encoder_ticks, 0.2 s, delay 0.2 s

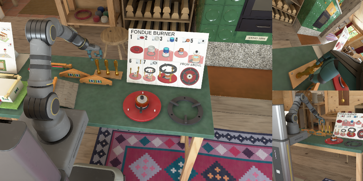R joints -1 33 6 98 127 -49 -74, 541 -38 126, 0 0 -100, 42 -91 0, 23, tips 12 15 104, 13 63 106, 6 37 62. Torso joints 571. Base. Camera -402 -422 936, 66 12 -74, 14 -99 -3
2041,2426,2112,3163,3495,1495,1209,23,12,15,104,13,63,106,6,37,62,571,0,0,2048

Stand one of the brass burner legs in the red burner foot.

2022,2463,2089,3166,3476,1527,1247,22,12,15,104,12,63,106,6,37,62,571,0,0,2048
